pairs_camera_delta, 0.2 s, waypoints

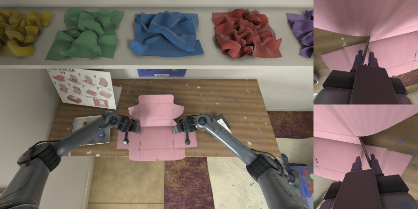R 135 167 884, -21 29 93, 93 -24 28, 30. L -134 165 884, 21 29 93, 92 25 -29, 21. Base. Camera 937, 0 -36 -93

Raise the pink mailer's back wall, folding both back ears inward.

R: position x=+0 y=+0 z=+0 rotation rx=+0.0 ry=-0.1 rz=+0.2 | L: position x=+0 y=+0 z=+0 rotation rx=+0.0 ry=+0.1 rz=-0.2 grip=+9 | base forward=+0 left=+0 turn_left=+0.0
